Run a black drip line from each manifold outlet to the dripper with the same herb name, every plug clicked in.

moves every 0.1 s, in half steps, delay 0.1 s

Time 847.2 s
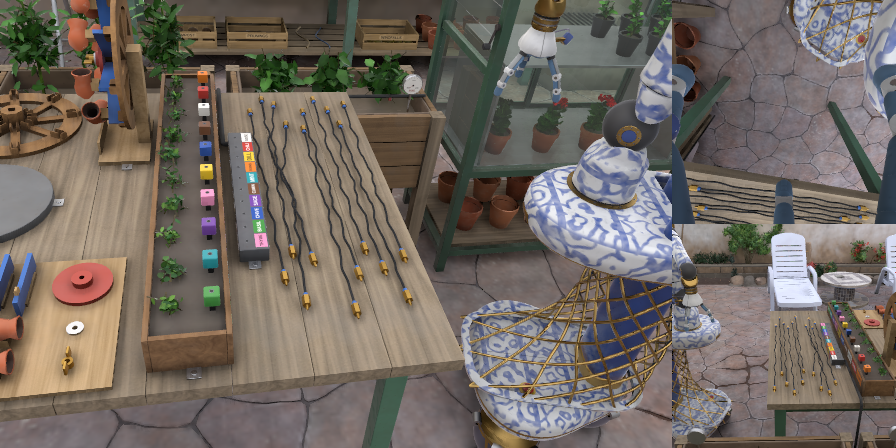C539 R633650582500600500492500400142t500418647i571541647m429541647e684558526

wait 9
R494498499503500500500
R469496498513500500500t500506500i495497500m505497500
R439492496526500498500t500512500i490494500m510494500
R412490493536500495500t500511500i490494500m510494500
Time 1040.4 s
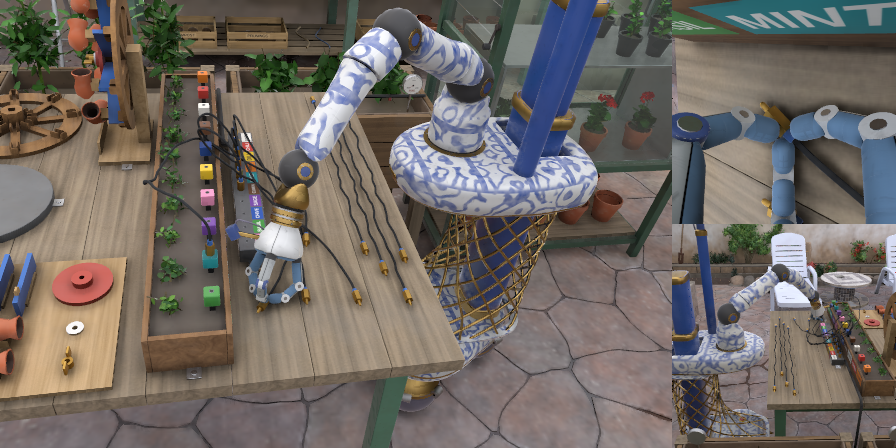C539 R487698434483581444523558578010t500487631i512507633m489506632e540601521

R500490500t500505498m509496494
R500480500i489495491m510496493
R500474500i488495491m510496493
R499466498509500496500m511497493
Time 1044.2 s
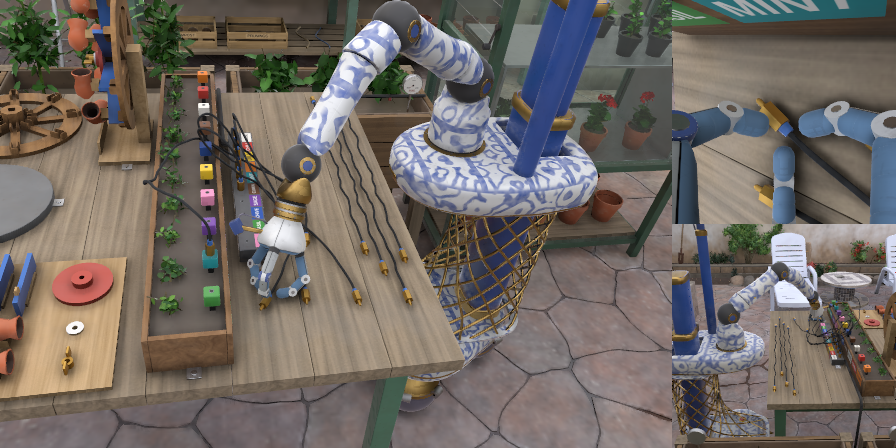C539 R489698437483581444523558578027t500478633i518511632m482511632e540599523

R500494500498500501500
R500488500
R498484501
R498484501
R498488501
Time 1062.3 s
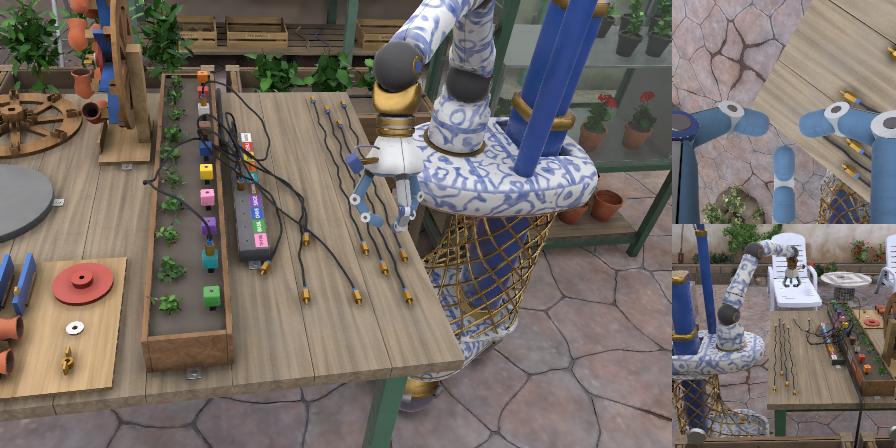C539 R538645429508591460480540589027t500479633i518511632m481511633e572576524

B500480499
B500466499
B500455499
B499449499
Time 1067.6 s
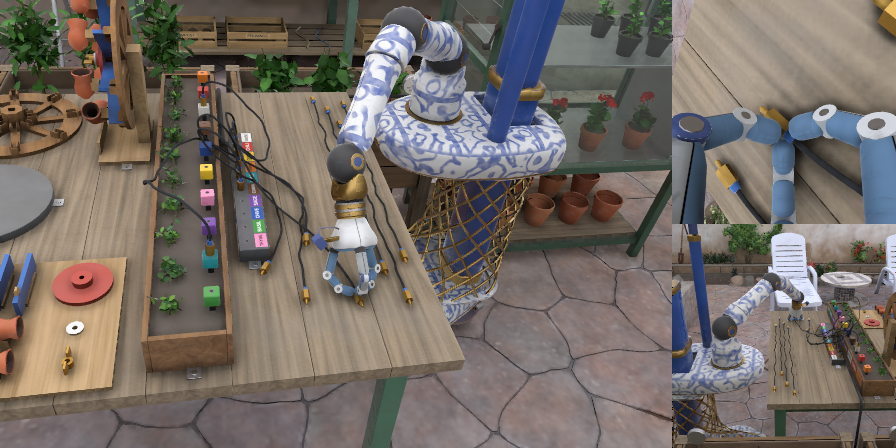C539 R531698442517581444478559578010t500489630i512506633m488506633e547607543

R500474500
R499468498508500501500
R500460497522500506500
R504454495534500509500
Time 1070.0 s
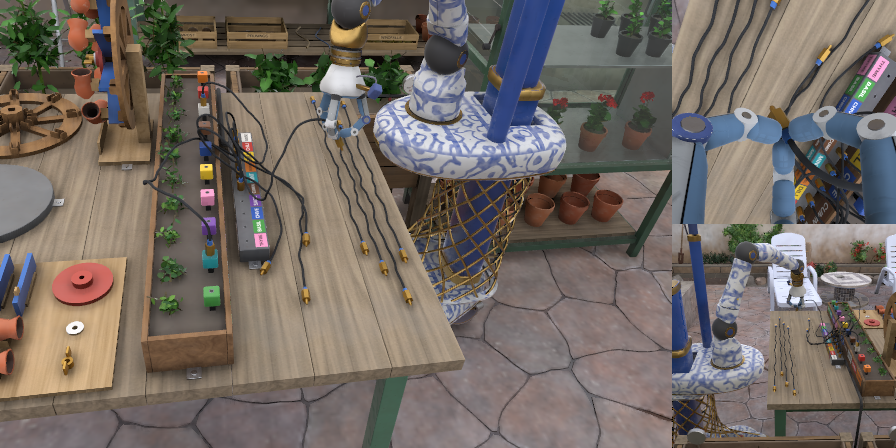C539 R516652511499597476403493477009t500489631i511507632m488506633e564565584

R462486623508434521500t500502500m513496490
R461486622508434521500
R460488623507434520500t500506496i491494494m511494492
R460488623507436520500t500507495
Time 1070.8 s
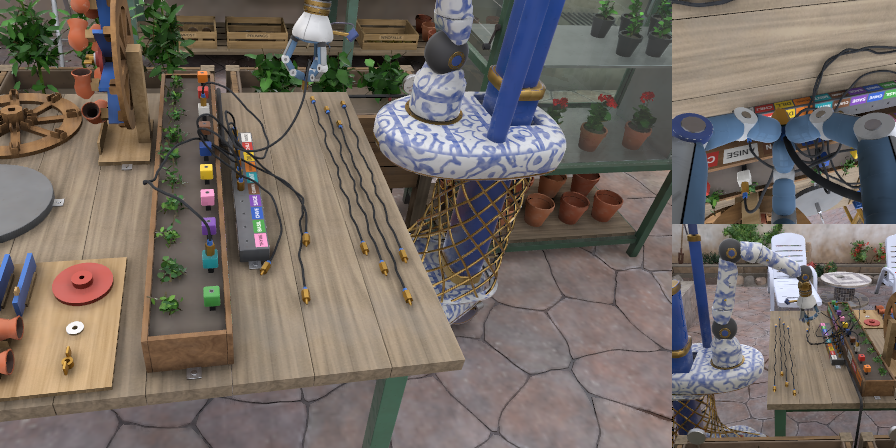C539 R497647563492597477464475410006t500489632i510505631m490505632e574559604

R430506610504474502500
R426508605503478500500
R418508594504484499500
R406508581509492498500i490495493m511494493
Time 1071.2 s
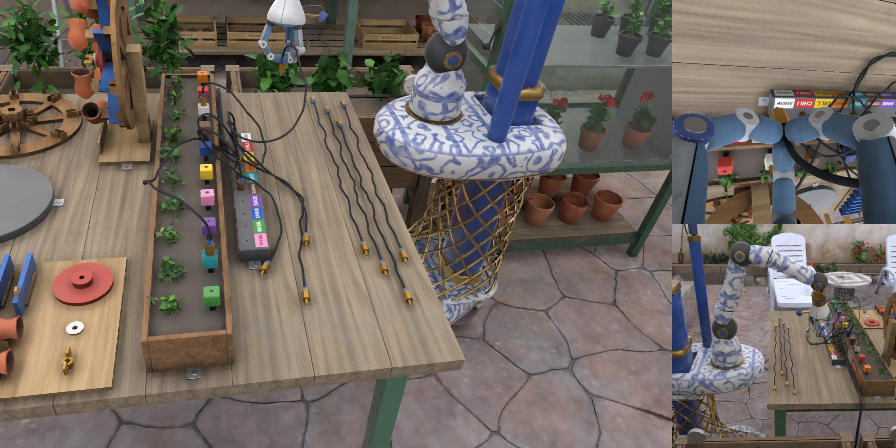C539 R481648586496597476483476404005t500490632i509505632m491505632e562562605

R393508560514502499500
R383508540517510500500
R378508521519516498500
R380514507519518498500
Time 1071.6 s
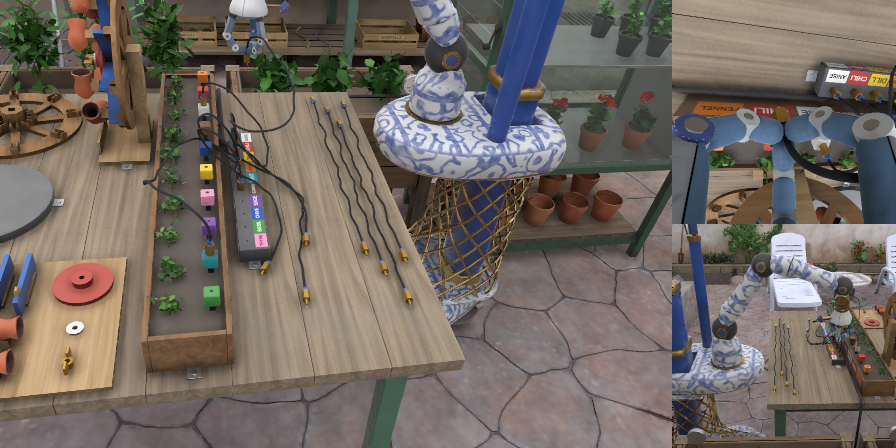C539 R457650598498599487480486403004t500490631i510504632m491505633e541572605

R398526484517516500500t500507496i489494492m511494491
R421536464516514501500
R445538456511512502500
R466534458507508502500
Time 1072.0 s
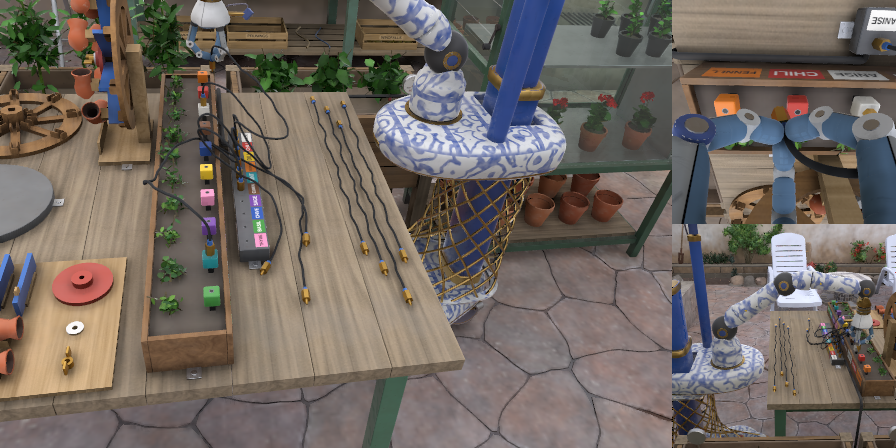C539 R437656595499600499469499405004t500491631i510505633m492505633e520591600

R484520475
hold
hold
hold
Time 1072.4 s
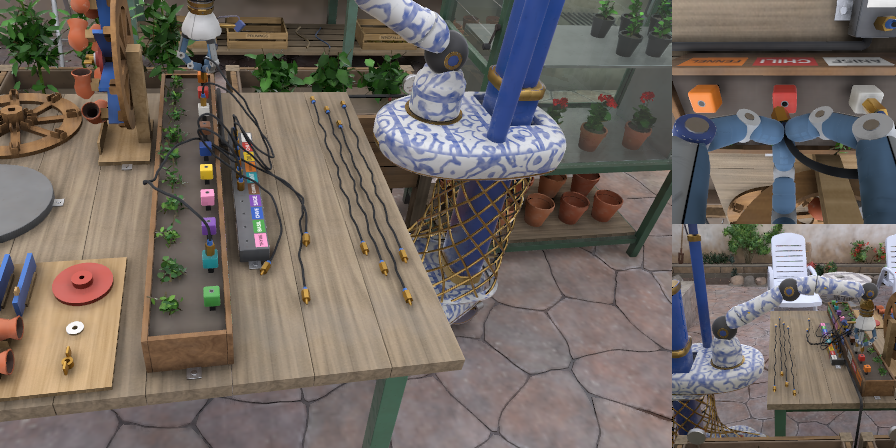C539 R433660590498600501467501406004t500491631i510505633m492505633e515598596

hold
hold
hold
hold
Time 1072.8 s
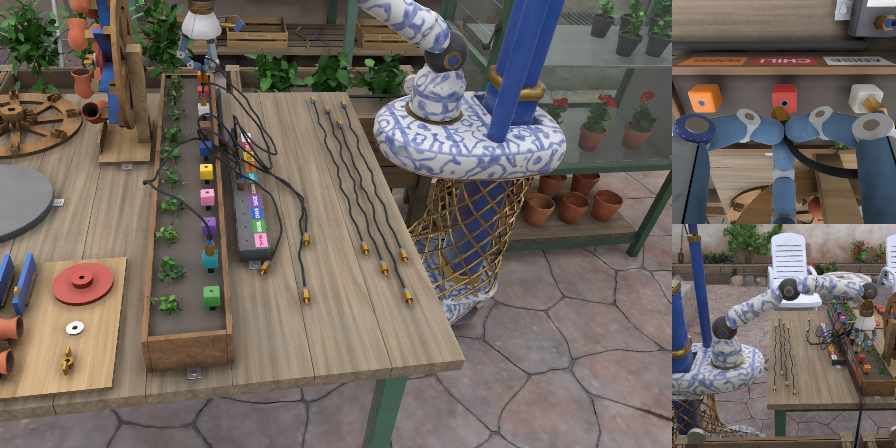C539 R433660590498600501467500406004t500491631i510505633m492505633e516598596

hold
hold
hold
R498504501489500498500
R497508502479500498500
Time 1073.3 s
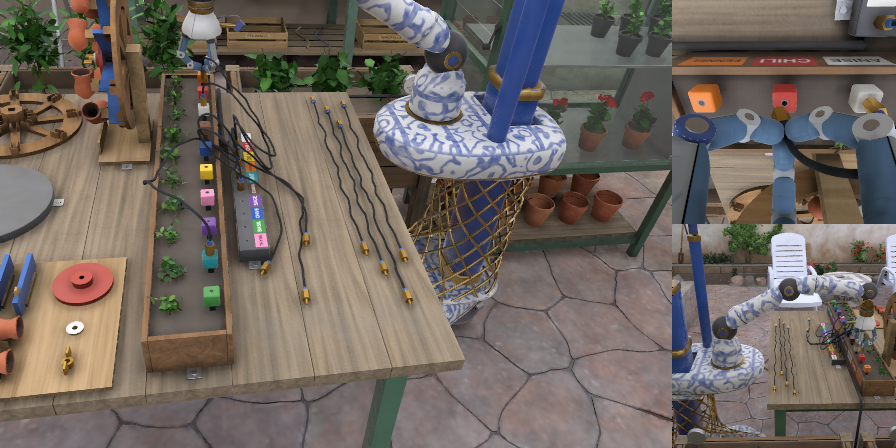C539 R433660590498600500467499406004t500491631i510505633m492505633e516598596

R498508504474500499500
R500506503476500498500
R500504503484500499500
hold
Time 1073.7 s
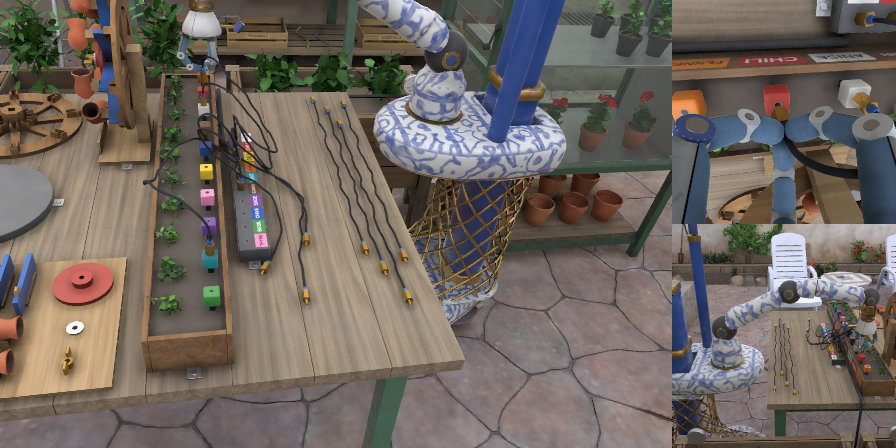C539 R433662590500599483467484407004t500491631i510505633m492505633e514599603

hold
hold
hold
R500502500
R500506500499500498500
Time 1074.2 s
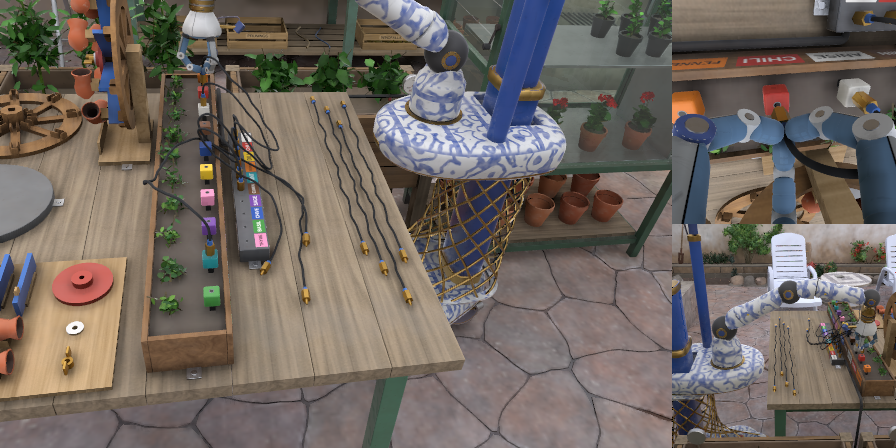C539 R433662590500598482467483407004t500491631i510505633m492505633e514598604

R500508500
R498508501
R500506500
R500506500
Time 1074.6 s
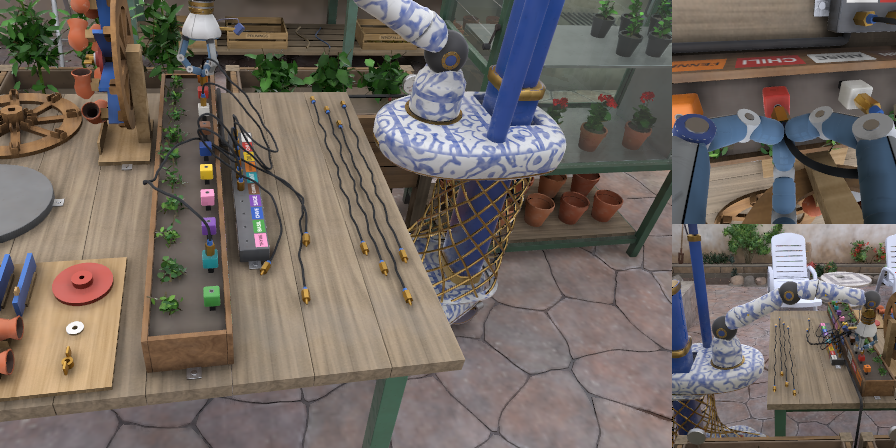C539 R433663590500598481467482407004t500491631i510505633m492505633e514599604

R500506500
R500506500
R500500500
hold
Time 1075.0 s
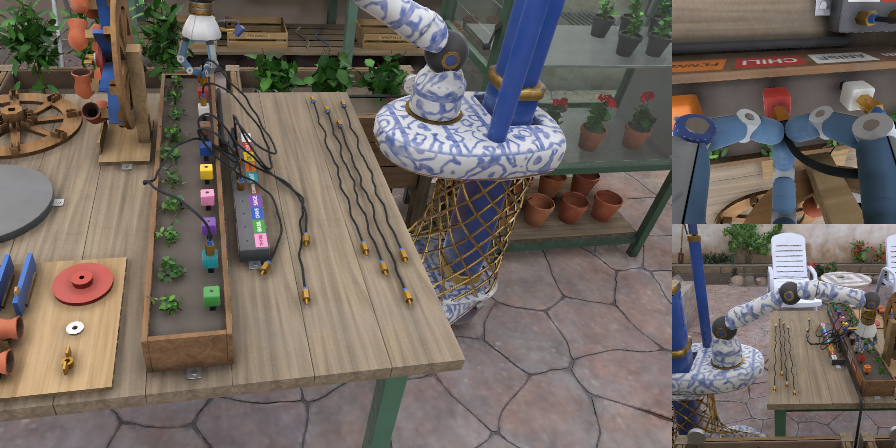C539 R433664590500598481467482407004t500491631i510505633m492505633e514599604

hold
hold
hold
hold
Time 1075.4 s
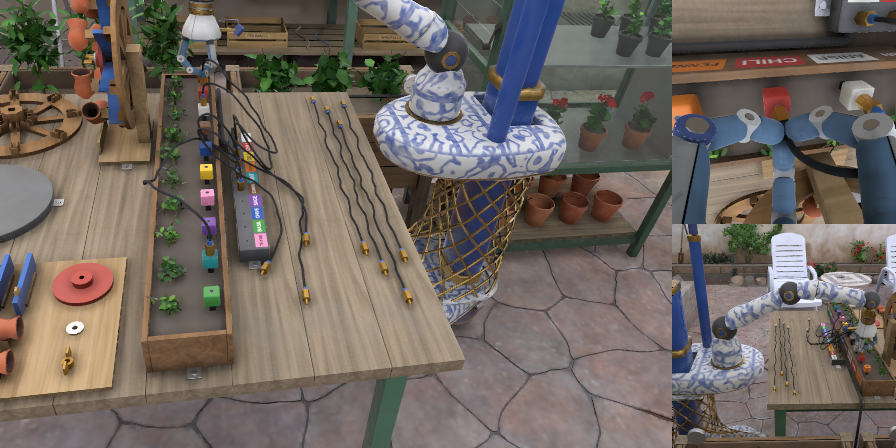C539 R433664590500598481467482407004t500491631i510505633m492505632e514599604

hold
hold
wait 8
R500508500t500509494i485492488m514492489
R500516500t500516487i476488477m522487478
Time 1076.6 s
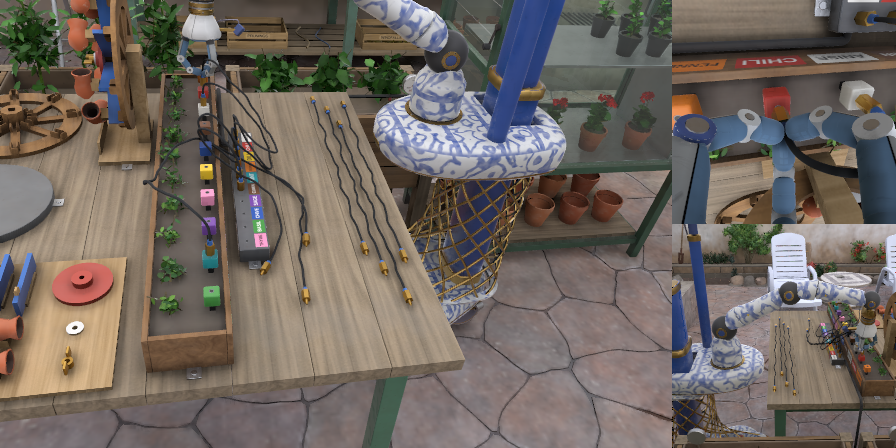C539 R433664590500598481467482407004t500491631i510505633m492505632e514599604

R500520500t500522480i470484465m528484466
R500524500
R500530500
R498536501
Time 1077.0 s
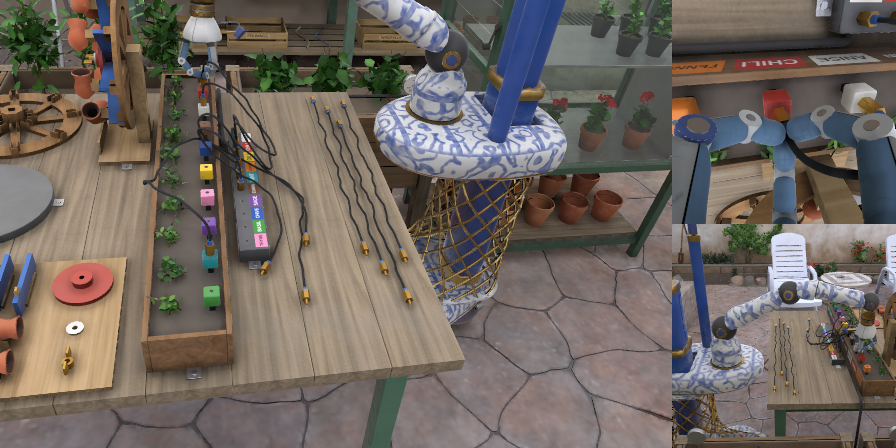C539 R433665590499598481467482407004t500492631i510505633m492506632e514599604

R498542501
R497542500
R502540499
R500540500502500496500
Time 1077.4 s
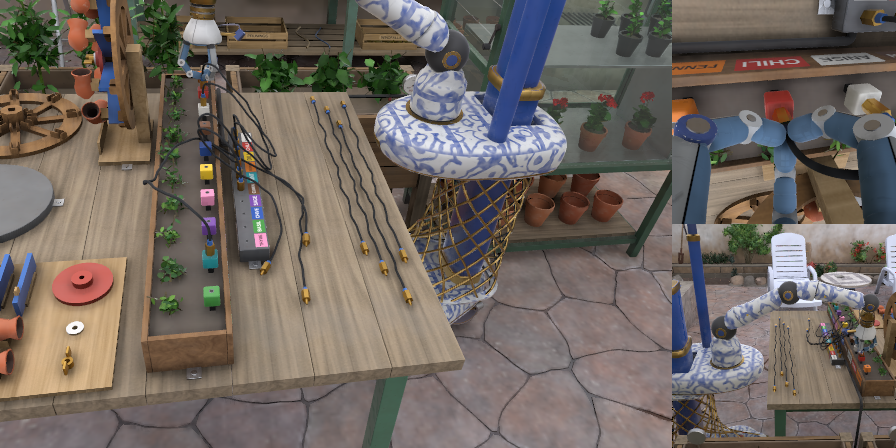C539 R433666590499598481467481407004t500493630i511506632m491506631e514599604

hold
hold
Rt500520484
hold
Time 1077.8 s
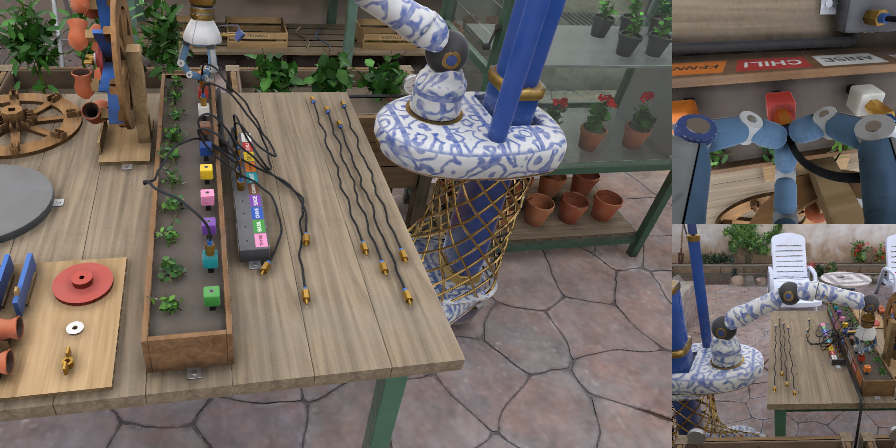C539 R433667591499598481467482407005t500493628i510507632m491507632e514600604

hold
hold
R500514497t500519487
R500496497t500514491i474483473m525484474
R500490497t500500499i489492489m510493489
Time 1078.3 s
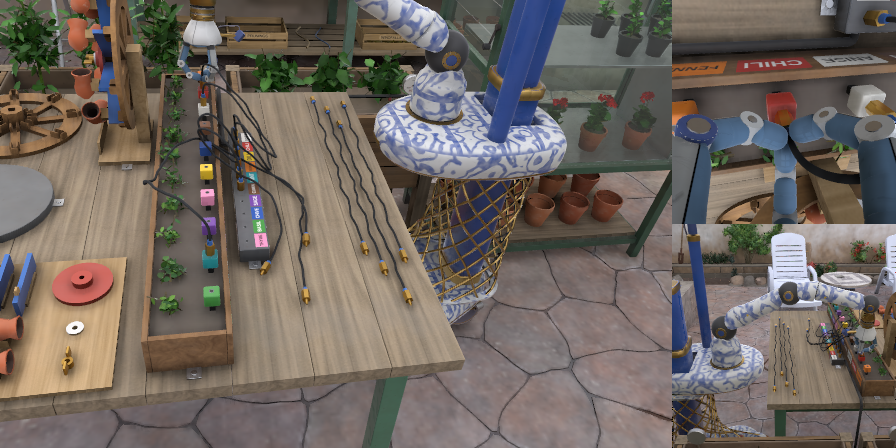C539 R433667591500598481467482407004t500494628i510508633m491507633e514600604

R500488500t500488503i505502498m494502498
R504484505t500486504i508505499m491506500
R504482512t500487503i510507501m489508502
R506480518t500495501m494504502
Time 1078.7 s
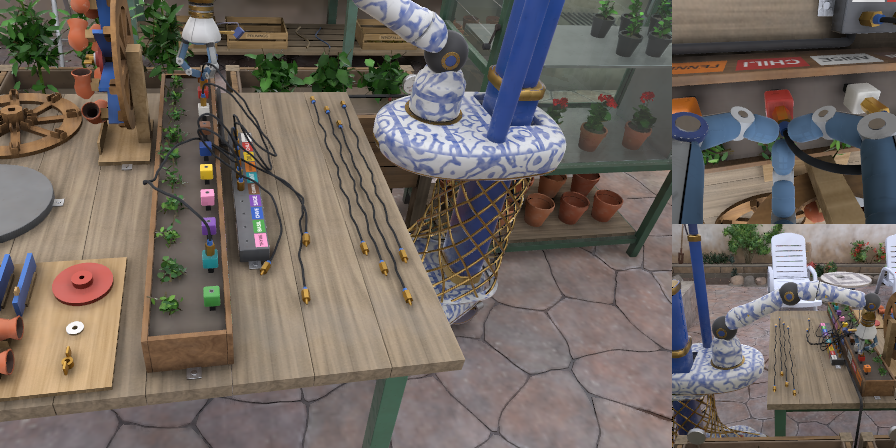C539 R433665591500598482467483407014t500484631i513507631m487507631e514600604

R508476524i503502501
R513466530i500500501
R516458538i499499500
R523452548498508497500
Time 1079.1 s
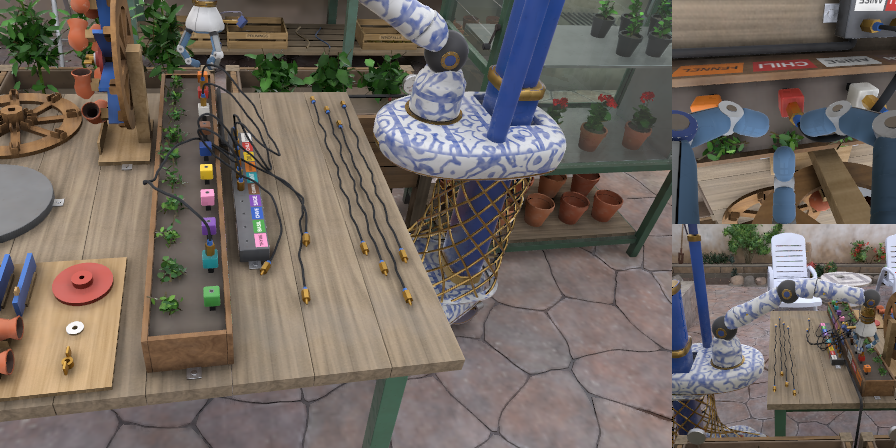C539 R434659596500598481467483407028t500479632i519511633m481511633e516596607

R536448551496518495500
R566452535496530491500
R598462514493540488500
R616468498492544486500
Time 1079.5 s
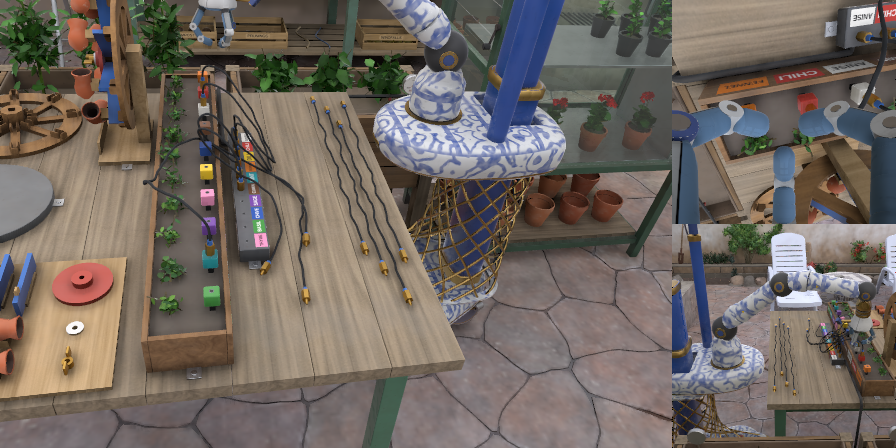C539 R443649606501598479454482413027t500479632i518510633m481511633e524586611

R622474489492546483500
R618480474493550480500
R611484454492552479500
R593494428493552478500
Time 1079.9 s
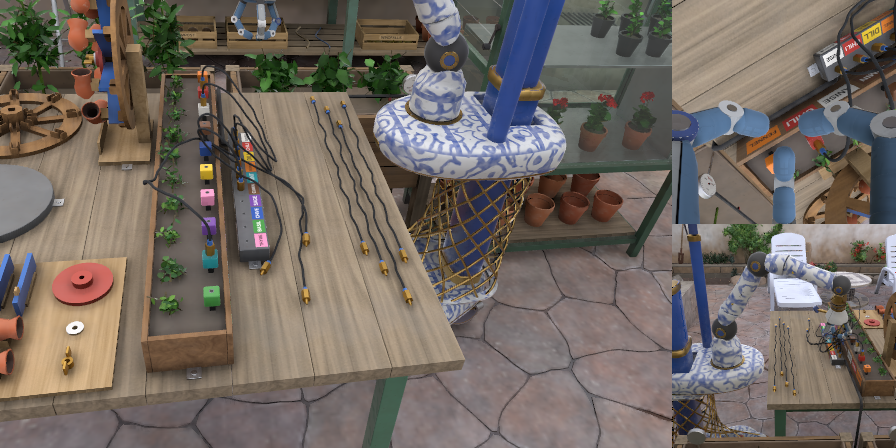C539 R469643603503596473425484436027t500479632i518510633m481511633e546568609

R572502403495552476500
R553510388494550475500
R540514383492546476500
R534514379493544478500
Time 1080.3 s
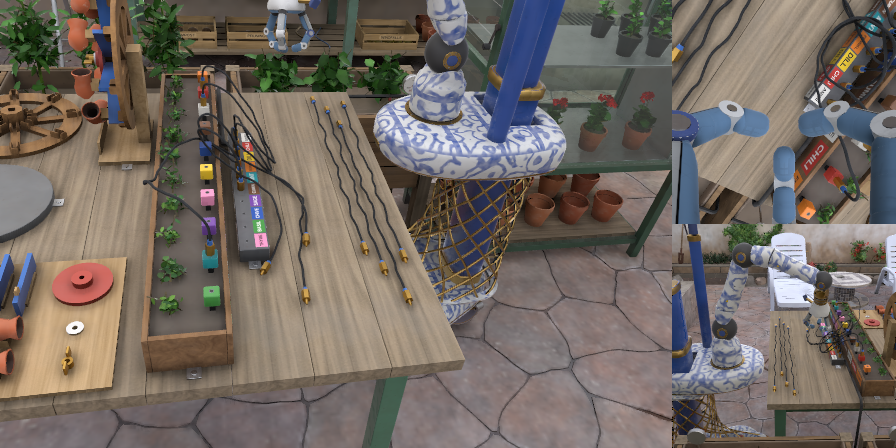C539 R486643584507594467404496471027t500479632i518510633m481511633e560562606

R533516378495544476500
R533516378493544478500
R533514378494546479500
R534514379494546479500
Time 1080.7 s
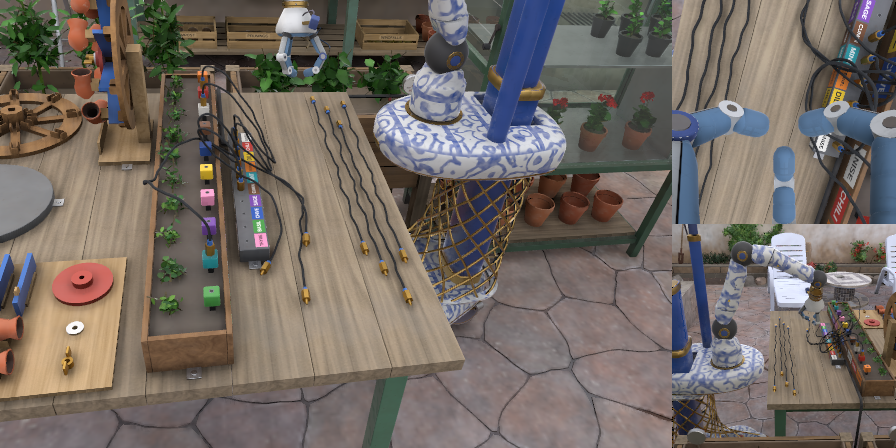C539 R494646558510591461401513504027t500479632i518510633m481511633e562562601

R534516379494546479500
R532520379493546478500
R529526378493546478500
R524538382493546478500
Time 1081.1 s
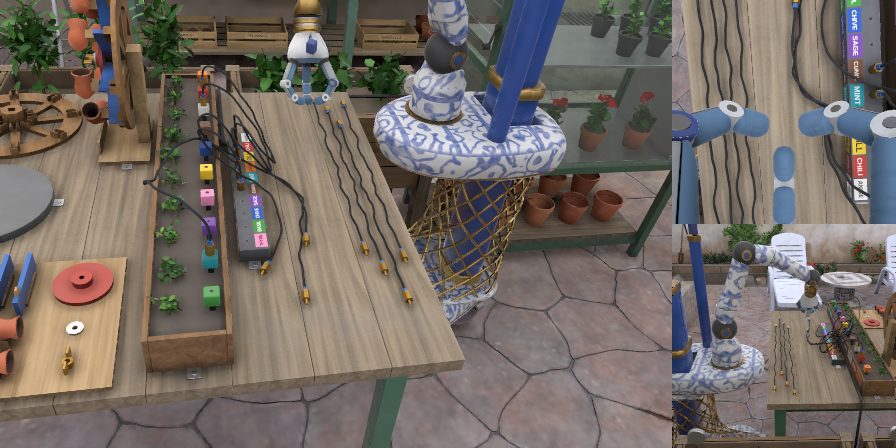C539 R502650532510589455412529537027t500479632i518510633m481511633e562563595

R516552385494546475500
R505566394494546475500
R497580402495546474500e457540432
R491590412494544472500
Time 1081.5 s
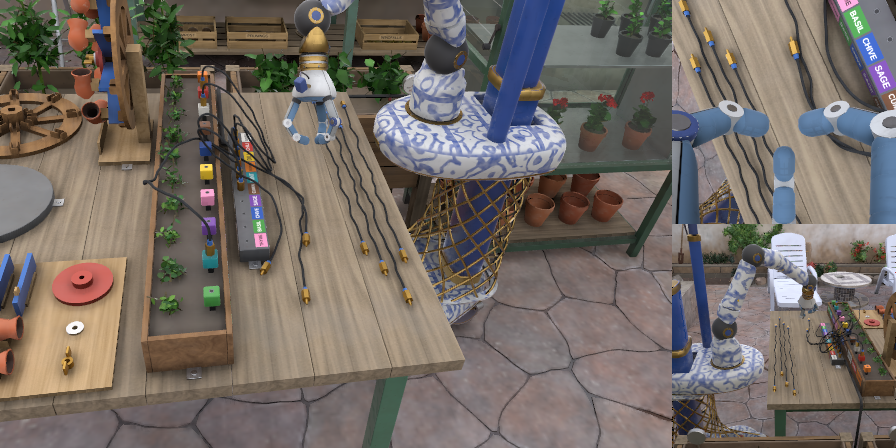C539 R506661507510585449436545563027t500479632i518510633m481511633e555568584

R489596418495542474500
R490596433495538476500
R494590445496532481500
R497578462496524485500
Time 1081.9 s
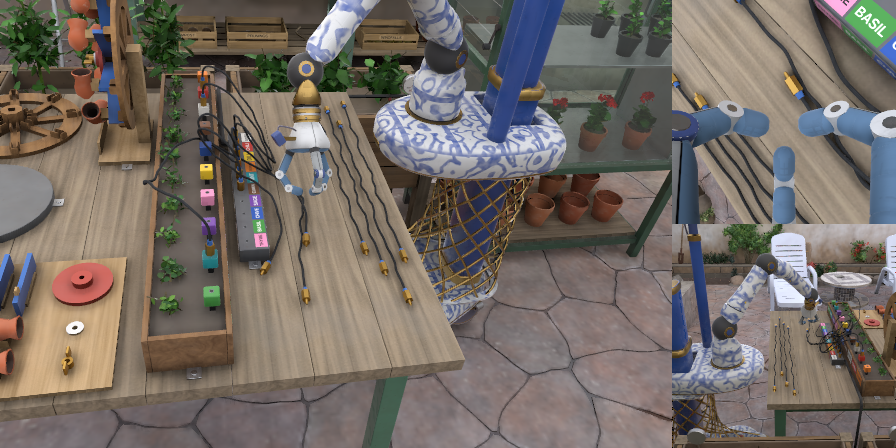C539 R505680490511582444469557577027t500479632i518510633m481511633e544580570

R500562477497516490500
R500536490
hold
R500500500498502501500
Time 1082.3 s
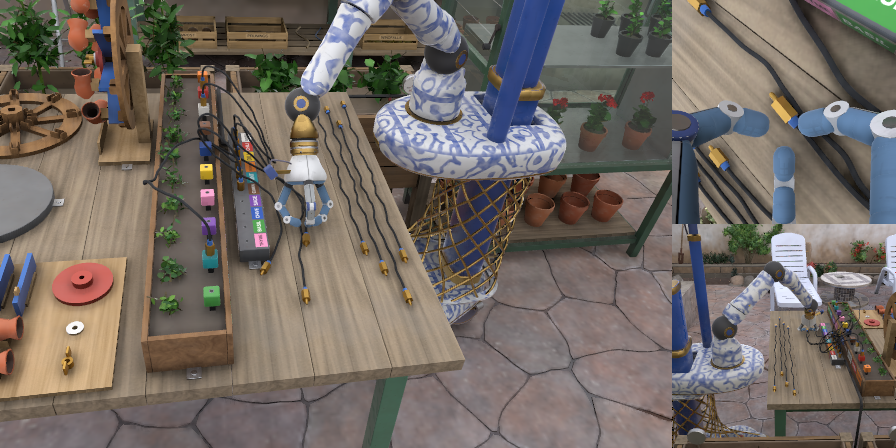C539 R504693484511580442484559579027t500479632i518510633m481511633e538588565

hold
R500500500500500500500
hold
R500500497503502500500
